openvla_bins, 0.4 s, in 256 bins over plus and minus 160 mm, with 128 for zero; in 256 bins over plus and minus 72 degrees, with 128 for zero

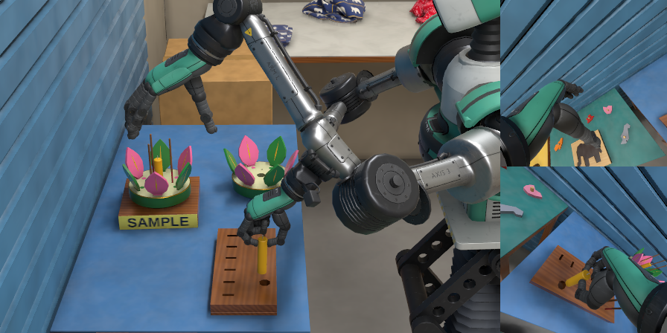R 24 166 1661, -5 88 47, -100 -5 -1, 6, tips 18 31 107, 18 61 108, 7 44 66, -10 40 59, -21 41 54. L -120 -63 1253, 1 88 47, 100 1 -3, 96, tips 15 12 123, 21 -106 124, 4 -106 125, -13 -107 122, -28 -104 102. Base. Camera 1831, -1 -89 -47

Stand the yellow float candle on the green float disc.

110 62 167 127 122 120 0 128 128 128 128 128 128 128 129 126 128 129 127 128 129 127 128 128 128 128 128 128 255 128 128 128 128 128 128 128 128 128 128 128 128 128 128 128 128 128 128
